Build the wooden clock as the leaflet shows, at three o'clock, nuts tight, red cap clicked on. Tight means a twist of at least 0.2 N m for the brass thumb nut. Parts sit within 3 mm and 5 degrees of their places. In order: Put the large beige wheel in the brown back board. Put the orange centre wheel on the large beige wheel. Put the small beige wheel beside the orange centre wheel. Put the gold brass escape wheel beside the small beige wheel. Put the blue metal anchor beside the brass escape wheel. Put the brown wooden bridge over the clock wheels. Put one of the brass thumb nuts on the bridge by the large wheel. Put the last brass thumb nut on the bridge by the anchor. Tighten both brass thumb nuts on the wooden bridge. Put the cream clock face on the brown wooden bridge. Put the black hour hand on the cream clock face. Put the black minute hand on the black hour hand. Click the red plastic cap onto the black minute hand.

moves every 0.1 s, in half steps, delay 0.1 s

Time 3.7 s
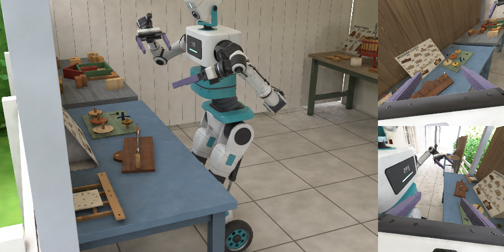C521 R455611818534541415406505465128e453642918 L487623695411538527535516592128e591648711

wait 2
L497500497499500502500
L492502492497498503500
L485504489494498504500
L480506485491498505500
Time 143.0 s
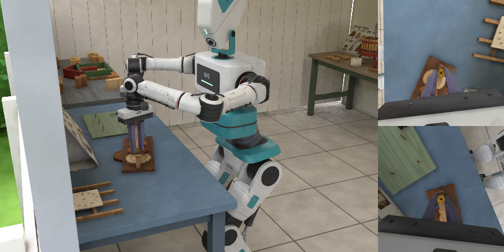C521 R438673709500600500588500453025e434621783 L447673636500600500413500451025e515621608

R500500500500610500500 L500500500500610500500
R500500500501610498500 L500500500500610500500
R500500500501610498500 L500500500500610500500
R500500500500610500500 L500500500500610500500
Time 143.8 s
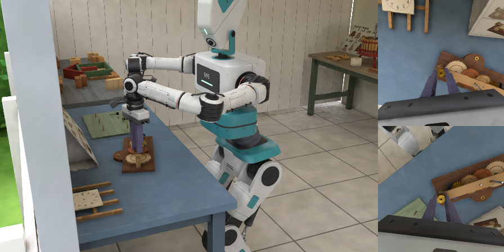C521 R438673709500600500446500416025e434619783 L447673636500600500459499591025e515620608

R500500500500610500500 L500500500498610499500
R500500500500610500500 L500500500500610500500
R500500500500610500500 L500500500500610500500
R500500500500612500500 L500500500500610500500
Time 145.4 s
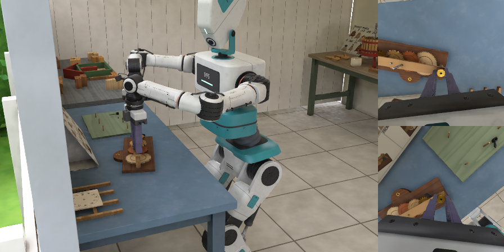C521 R438673709500600500569500573025e434615783 L446673636500600500523500403025e515620608

R500500500500604500500 L500500500500602500500
R500500500500564500500 L500500500500564500500
R500500500500522500500
hold
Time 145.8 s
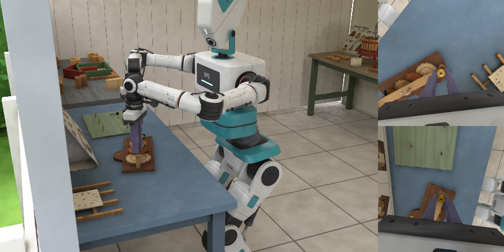C521 R438673709500600500595500531025e434614783 L446673636500600500474500403025e515620608

L500500500500500500500
hold
R500500500500500500512 L500500500500500500512
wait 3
R500500500500492500500 L500500500500492500500
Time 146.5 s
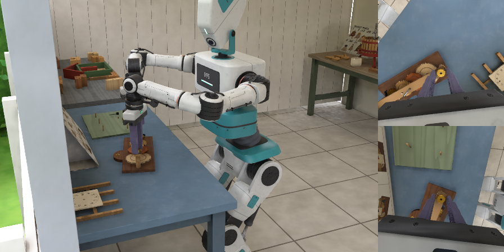C521 R438673709500600500595500531037e434614783 L446673636500600500474500403037e515620608

R500500500500454500500 L500500500500454500500
R500500500500412500500 L500500500500412500500
R500502500500394500500 L500500500500394500500
R500502500500390500500 L500500500500390500500
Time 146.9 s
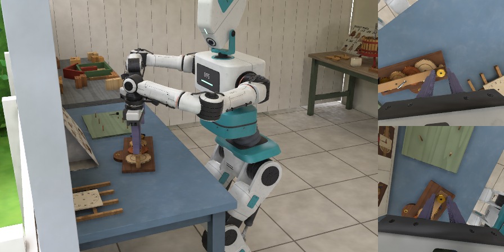C521 R438673709500600500573500569037e434616783 L446673636500600500518500402037e515620608

R500500500500390500500e500500500 L500500500500390500500
R500498500498390499500 L500500500500390500500
R500498500498390499500 L500500500500390500500
R498500499500390500500 L500500500500390500500
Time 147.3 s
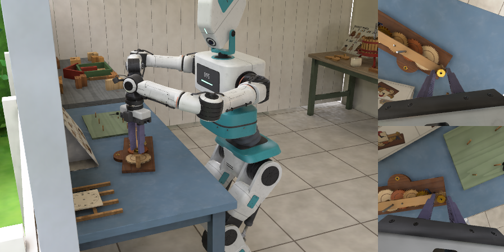C521 R438673709500600500509500600037e434616783 L446673635500600500579500439037e515620609

R500502500499390502500 L500500500502390501500
R500502500500390500500 L500500500502390501500
R500500500500390500500 L500500500500390500500
R500498500500390500500 L500500500500390500500e497494501
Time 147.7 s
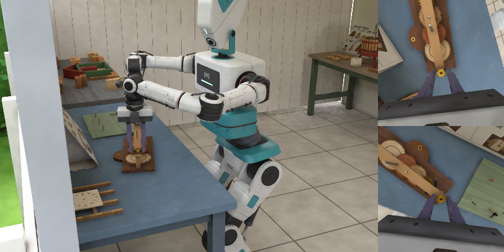C521 R438673709500600500425500566037e434618783 L447673635500600500596500527037e515620609

R500500500500390500500 L500500500500390500500
R500500500500390500500 L500500500500390500500
R500500500500390500500 L500502500500390500500
R500500500498390499500e501496503 L500500500500390500500
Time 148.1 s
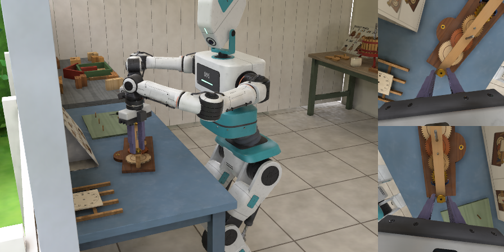C521 R438673709500600500400500499037e434619783 L446673636500600500554500584037e515620609

R500500500500390500500 L500500500500390500500
R500500500500390500500 L500500500500390500500
R501500498500390500500 L500498500500390500500
R500500500500390500500 L500500500500390500500
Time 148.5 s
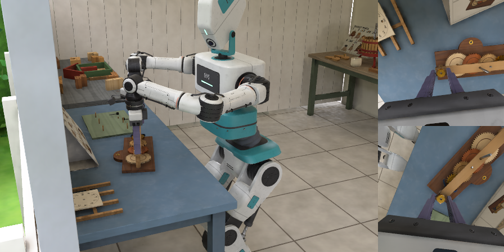C521 R438673709500600500441500419037e434619783 L446673635500600500464500593037e515621609

R500500500500390500500 L500500500500390500500e500494500
R500500500500390500500 L500500500500390500500
R500500500500390500500 L500500500500390500500
R500500500500390500500e499500502 L500500500500390500500
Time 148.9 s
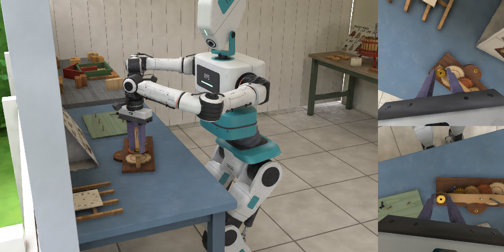C521 R438673709500600500510500400037e434621783 L446673636500600500411500546037e515620608

R500500500500390500500 L500500500500390500500
R500500500500390500500 L500500500500390500500
R500502500500390500500 L500502500500390500500
R500500500500398500500 L500500500500398500500
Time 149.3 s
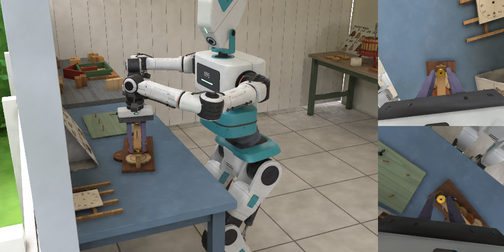C521 R438673709501600500586499449037e434621782 L446673635499600500410500456037e516619608

R500500500499436502500 L502500501501436498500
R500500500499476502500 L500500500501476498500
hold
L500500500
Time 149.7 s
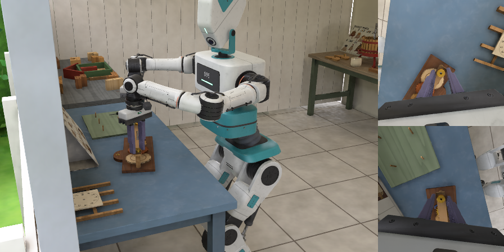C521 R438673709500600500599500486037e434622783 L446673636500600500434500425037e515619608

R500500500500502500463 L502500501500502500463
hold
L500500500
hold
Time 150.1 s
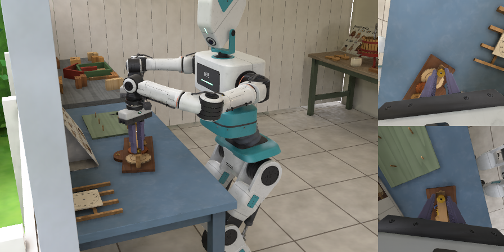C521 R438673709500600500599500485027e434622783 L447673636500600500434500425025e515619608

hold
hold
R500500500500508500500 L500500500500508500500
R500500500501546498500 L500500500500546500500
R500500500501586498500 L500500500500586500500
